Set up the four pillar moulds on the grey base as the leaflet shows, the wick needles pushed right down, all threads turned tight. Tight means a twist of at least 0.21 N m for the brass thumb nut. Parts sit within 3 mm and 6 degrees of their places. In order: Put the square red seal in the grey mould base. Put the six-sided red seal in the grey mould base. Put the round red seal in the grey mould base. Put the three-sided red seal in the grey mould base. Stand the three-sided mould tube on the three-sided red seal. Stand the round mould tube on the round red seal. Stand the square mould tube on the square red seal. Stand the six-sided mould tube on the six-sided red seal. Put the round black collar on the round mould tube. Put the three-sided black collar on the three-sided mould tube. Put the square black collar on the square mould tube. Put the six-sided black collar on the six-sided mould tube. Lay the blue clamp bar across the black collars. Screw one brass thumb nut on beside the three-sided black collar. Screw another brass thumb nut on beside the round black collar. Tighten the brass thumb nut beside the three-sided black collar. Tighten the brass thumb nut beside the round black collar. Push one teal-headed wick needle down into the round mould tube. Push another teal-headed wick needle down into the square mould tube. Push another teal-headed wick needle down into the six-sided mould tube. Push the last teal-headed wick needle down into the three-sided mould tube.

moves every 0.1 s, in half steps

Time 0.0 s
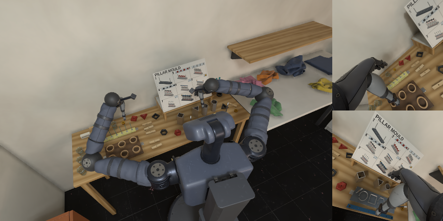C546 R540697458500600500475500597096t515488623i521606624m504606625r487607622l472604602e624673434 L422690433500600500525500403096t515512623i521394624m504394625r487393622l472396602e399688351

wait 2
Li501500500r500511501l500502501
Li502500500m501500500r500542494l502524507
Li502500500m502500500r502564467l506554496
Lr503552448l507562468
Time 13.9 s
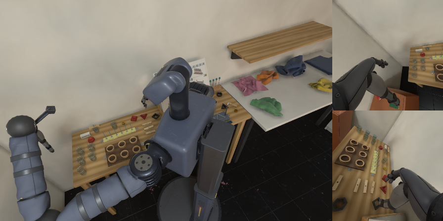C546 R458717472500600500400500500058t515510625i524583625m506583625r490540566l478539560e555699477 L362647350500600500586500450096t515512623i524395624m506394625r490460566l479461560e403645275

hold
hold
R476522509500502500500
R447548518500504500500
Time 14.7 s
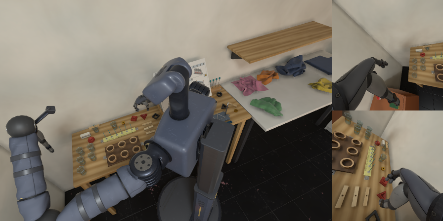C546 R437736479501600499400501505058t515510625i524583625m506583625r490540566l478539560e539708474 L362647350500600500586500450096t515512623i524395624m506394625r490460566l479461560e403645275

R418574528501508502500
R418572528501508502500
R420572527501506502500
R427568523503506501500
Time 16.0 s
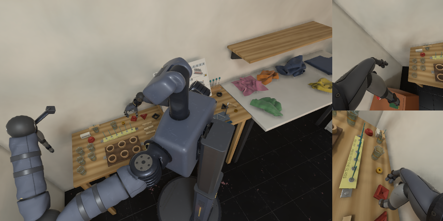C546 R413759487500600500401500513058t515510625i524583625m506583625r490540566l478539560e514713466 L362647350500600500586500450096t515512623i524395624m506394625r490460566l479461560e403645275

R503516507
R506532513501502502500
R505536511
R503528505
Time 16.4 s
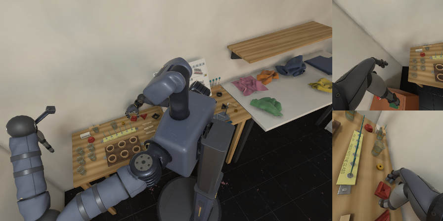C546 R414765489499600500401499513058t515510625i524583625m506583625r490540566l478539560e515714466 L362647350500600500586500450096t515512623i524395624m506394625r490460566l479461560e403645275

R500516500
R499508498
hold
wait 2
R502502499t500508500i500492500m500491500
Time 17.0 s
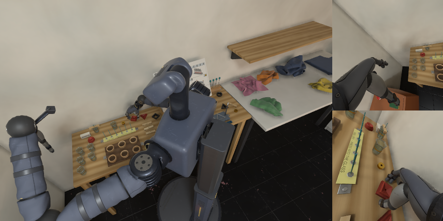C546 R414767489499600500401499513058t515510625i524583625m506583625r490540566l478539560e514714465 L362647350500600500586500450096t515512623i524395624m506394625r490460566l479461560e403645275

R502504499500502500500t500503500i500499500m500498500l501500499
Rt500513499i500494500m500494499r500501498l501500498
R500500500500500500500t500504500i500495500m500495500r500501500l501500500
Rt500504500i500495500m500495500r500500501
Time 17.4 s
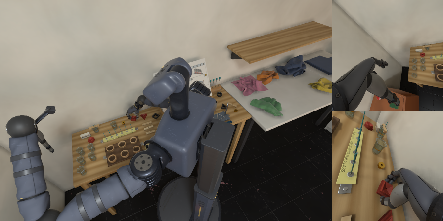C546 R414768488499600500401499514044t515519624i524577626m506577625r490540565l479539559e515715465 L362647350500600500586500450096t515512623i524395624m506394625r490460566l479461560e403645275

Rt500502500i500499500m500499500l500500501
Rt501516497i499495499m500495498r500500498l500500498
R500496500t502528493i499489498m500490497r500500497
R504472498t503531491i499485497m499486496l501500497
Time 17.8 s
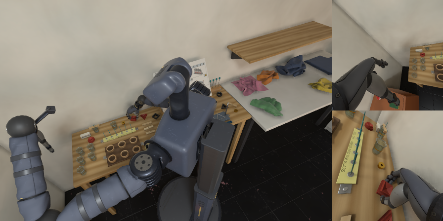C546 R414767488500600500401500514041t515521624i524576626m507576625r490540564l479539558e515715465 L362647350500600500586500450096t515512623i524395624m506394625r490460566l479461560e403645275

R510444498500498500500t502528492r500500497l501500497
R529422491t502528492i499484497m499485496r500500497
R547410482500496500500t502527493i499485497l500500498
R562406477499494498500t502525493i499486497m500487496r500500497l500500498
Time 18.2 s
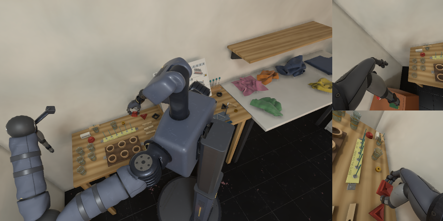C546 R421749486499600501401499512040t515520624i524576625m506576625r490540561l479539555e522713469 L362647350500600500586500450096t515512623i524395624m506394625r490460566l479461560e403645275

R570406474499494498500t502523494i499488498m500488497l500501498
R571408473499494498500t501521495i499489498m500490497r500501497l500501498
R571410473497492499500t501519496i499490499l500501498e557478522
R572408475497492499500t501518496m500491498
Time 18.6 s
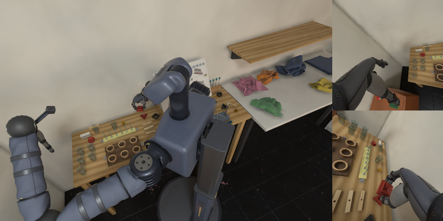C546 R437730480499600500400499507041t515520624i524576626m506576625r490541558l479540552e535708474 L362647350500600500586500450096t515512623i524395624m506394625r490460566l479461560e403645275

R572408475499494498500t501517496i499491498r500501498l500501499
R571408473499494498500m500492498l500501499
R571410473499494498500t501516497i499492498r499501499
R564416476499494498500t502519496i499491499m499491498r499502499l500501499
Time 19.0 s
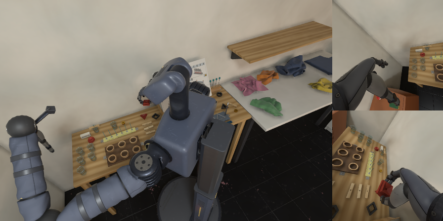C546 R452710474500600501400500502041t515520624i524575625m507576625r490542556l478541551e545700480 L362647350500600500586500450096t515512623i524395624m506394625r490460566l479461560e403645275

R552430480497494499500t502522495i499489498m499489497
R532458489t502523494
R512484497
Rt502522495
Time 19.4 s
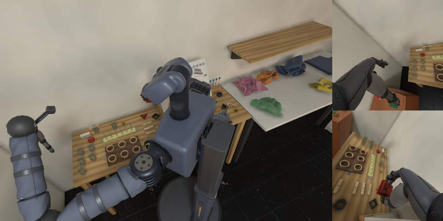C546 R458702472500600500400500500041t515520624i524575625m506576625r490543556l478542551e549696482 L362647350500600500586500450096t515512623i524395624m506394625r490460566l479461560e403645275

R500500500
hold
hold
hold
B500500497
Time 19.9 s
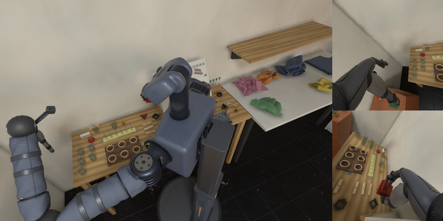C546 R458702472500600500400500500041t515520624i524575625m506576625r490543556l478542551e549695482 L362647350500600500586500450096t515512623i524395624m506394625r490460566l479461560e403645275

Rt502520495m500490497 B500500488
B500500475
L502500504 B500500462
R504500503 B500500450
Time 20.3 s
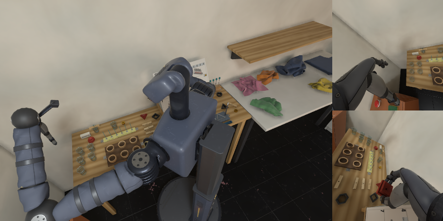C546 R468702477500600500400500509041t516520624i524575625m507575625r490543556l478542551e557695480 L361647363500600500582500443096t515512623i524395624m506394625r490460566l479461560e398645283

Rt502522495 L503498505 B500500441
R504500502 B500500434
L501500502 B500500429
L500500500 B500500425
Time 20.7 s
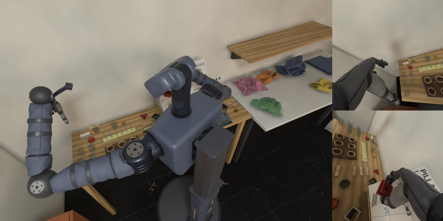C546 R493702484500600500404500529041t516520624i524575625m507575625r490543556l478542551e580695470 L366647395500600500568500427096t515512623i524395624m506394625r490460566l479461560e385645308

B500500424
B500500426
B500500430
B500500436
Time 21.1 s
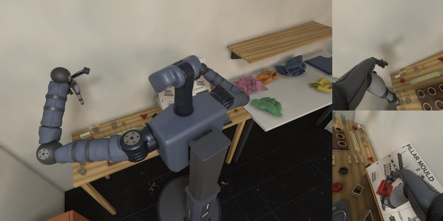C546 R521702487500600500413500549041t516520624i524575625m507575625r490543556l478542551e603695453 L377647427500600500551500414096t515512623i524395624m506394625r490460566l479461560e377645338

B500500444
R498498499 B500500455
B500500466
L498500496 B500500479
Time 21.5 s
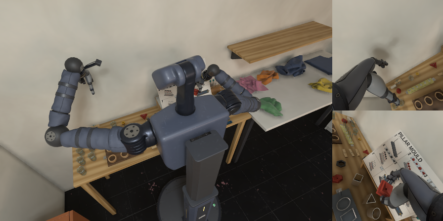C546 R537702485500600500420500560041t516520624i524575625m507575625r490543556l478542551e615695439 L387647444500600500539500408096t515512623i524395624m506394625r490460566l479461560e375645359

R496500498 B500500491
R496500500 L496500495
hold
hold
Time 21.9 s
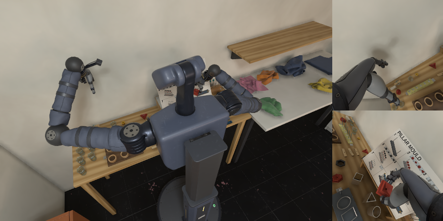C546 R537702485500600500420500561041t516520624i524575625m507575625r490543556l478542551e616695438 L387647445500600500539500408096t515512623i524395624m506394625r490460566l479461560e375645360

L502500501
hold
hold
hold
hold
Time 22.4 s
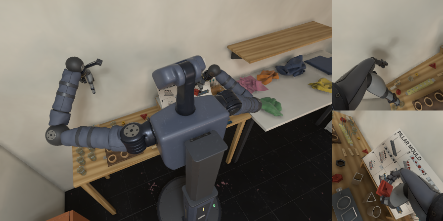C546 R537702485500600500420500560041t516520624i524575625m507575625r490543556l478542551e616695438 L387647445500600500539500408096t515512623i524395624m506394625r490460566l479461560e375645360

R516530479500508500500
R531564462500518500500
R541588465500526500500
R544602476500530500500e511542388
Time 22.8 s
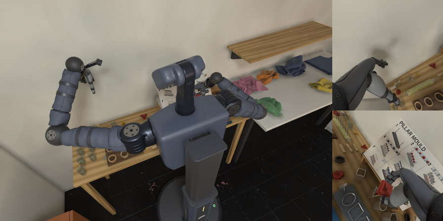C546 R543714480499600500428500569041t516520624i524575625m507575625r490543556l478542551e621699424 L387647445500600500539500408096t515512623i524395624m506394625r490460566l479461560e375645360

R542610477501532498500e497544381
R535610469501534498500
R528608456501534498500
R521606448501532498500
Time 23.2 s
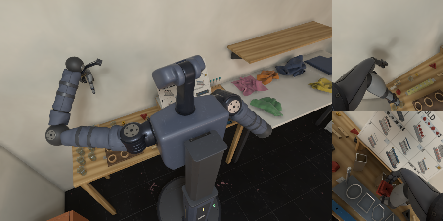C546 R551738473500600500447500585041t516520624i524575625m507575625r490543556l478542551e619708397 L387647445500600500539500408096t515512623i524395624m506394625r490460566l479461560e375645360

R513598457500528500500
R510588473500522500500
R504572488
R501554498
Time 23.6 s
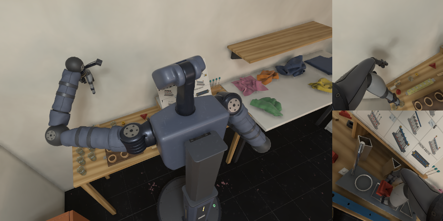C546 R553757466500600500461500592041t516520624i524575625m507575625r490543556l478542551e612712381 L387647445500600500539500408096t515512623i524395624m506394625r490460566l479461560e375645360

R499528502
R499510502
hold
R500500500500502500500
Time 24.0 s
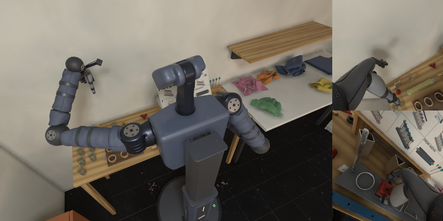C546 R553761466500600500461500592041t516520624i524575625m507575625r490543556l478542551e611712380 L387647445500600500539500408096t515512623i524395624m506394625r490460566l479461560e375645360

hold
hold
R503508499501500498500
R505516496502500496500
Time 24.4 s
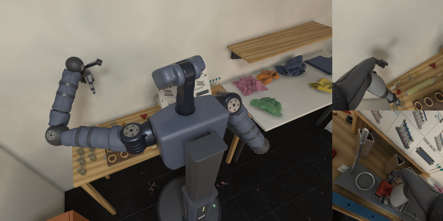C546 R553762466500600500462500593041t516520624i524575625m507575625r490543556l478542551e610713380 L387647445500600500539500408096t515512623i524395624m506394625r490460566l479461560e375645360

R503520495
R501518498
hold
Rt501524494m499490498
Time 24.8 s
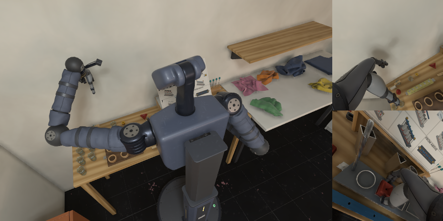C546 R553764466501600502462499593041t516519624i524575625m506575624r490543556l478542551e610713379 L387647444500600500539500408096t515512623i524395624m506394625r490460566l479461560e375645360

hold
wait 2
R501510498498502499500t501513498i499494499m500495499
Rt501500500i500499500m500499500
Rt500498500i500502500m500501500
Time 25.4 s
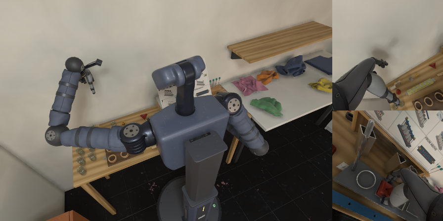C546 R553764466501600502463499593042t515518624i524575625m506575624r490543556l478542551e609713378 L387647444500600500539500408096t515512623i524395624m506394625r490460566l479461560e375645360

Rt500497500i500503500m500503500
R501506498i500503500m500504501
R503500499497498501500
R502490501
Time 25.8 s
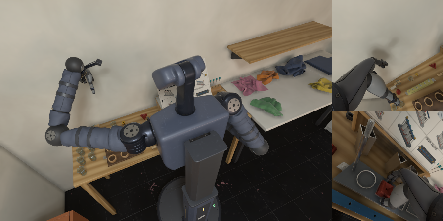C546 R553764466501600501462499593047t515516624i524578625m506577624r490543556l478542551e610713378 L387647445500600500539500408096t515512623i524395624m506394625r490460566l479461560e375645360

R499480502498498504500t500498500r500500501l500500501
Rt500499500r500498504l500498504
R499494497r500499503l500499503
R501498498m500500501r500498506l501499504
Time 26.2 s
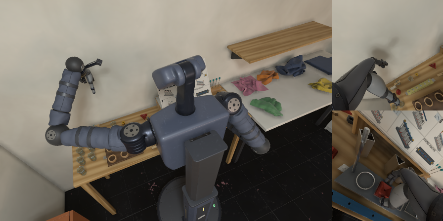C546 R553762466500600500461499592049t515515624i524578625m506579624r490541559l478541554e611712379 L387647445500600500539500408096t515512623i524395624m506394625r490460566l479461560e375645360

Rr500499505
Rr500500504l501498504
Rr500500502
Rt500505500i500495500m500495500r500500503l500499503
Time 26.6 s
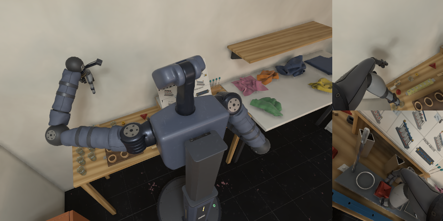C546 R553761466500600500462499592049t515515624i524578625m506579625r490541564l479539558e611712379 L387647445500600500539500408096t515512623i524395624m506394625r490460566l479461560e375645360

R500500500500502500500
Rt500505500m500495500
Ri500499500m500498500
R500506500t500511498i500495499m500495498r500500498l501500499
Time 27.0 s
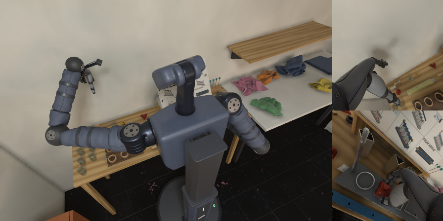C546 R553761466500600500462499593039t515520624i524574625m506573625r490541566l478539559e611712379 L387647445500600500539500408096t515512623i524395624m506394625r490460566l479461560e375645360

R500514500t500502500i500499500m500498500r500499500l501500500
R500522500t500505499i500497500m500496499r500500498l501500499
R500528500t501506499r500500497l500501498
R501532498t501509499i500497500m500496500l501500497
